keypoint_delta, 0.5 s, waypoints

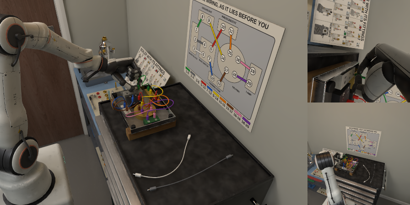R -66 656 986, 72 60 -35, 43 0 90, 0, tips 25 54 154, 26 80 157, 10 64 89, -14 61 80, -31 59 72. Base. Camera 740, 0 60 80, 100 0 0

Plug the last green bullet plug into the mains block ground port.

R500506499500499500500499500t501510495i502490495m500500500r500500500l500500500 B500500500
